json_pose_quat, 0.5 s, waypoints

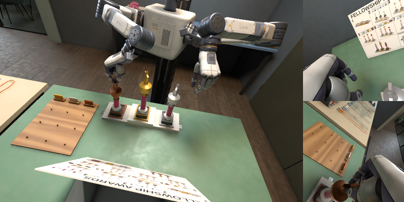R 597 6 1017, 0 1 -100, 30 -95 -1, 0, tips 15 37 123, 16 55 124, 7 44 65, -10 40 58, -22 40 52. L 507 330 1074, 3 -8 -100, -80 -60 3, 11, tips 15 -29 125, 16 -65 125, 7 -43 74, -10 -40 66, -21 -39 60. Base. Camera 1009 351 1417, -67 -26 -69, -46 88 12
{"right": {"position": [0.597, 0.006, 1.017], "rotation": [0.004, -0.988, -0.152, 0.002], "gripper": 0.000, "thumb": [0.015, 0.037, 0.123], "index": [0.016, 0.055, 0.124], "middle": [0.007, 0.044, 0.065], "ring": [-0.010, 0.040, 0.058], "little": [-0.022, 0.040, 0.052]}, "left": {"position": [0.507, 0.330, 1.074], "rotation": [0.029, 0.893, -0.448, 0.029], "gripper": 0.011, "thumb": [0.015, -0.029, 0.125], "index": [0.016, -0.065, 0.125], "middle": [0.007, -0.043, 0.074], "ring": [-0.010, -0.040, 0.066], "little": [-0.021, -0.039, 0.060]}, "base": [0.000, 0.000, 0.000]}

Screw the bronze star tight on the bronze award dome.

{"right": {"position": [0.597, 0.007, 1.035], "rotation": [0.002, -0.951, -0.310, 0.001], "gripper": 0.011, "thumb": [0.015, 0.028, 0.124], "index": [0.015, 0.066, 0.126], "middle": [0.007, 0.043, 0.072], "ring": [-0.010, 0.040, 0.063], "little": [-0.021, 0.038, 0.057]}, "left": {"position": [0.507, 0.329, 1.074], "gripper": 0.010, "middle": [0.007, -0.044, 0.074]}}
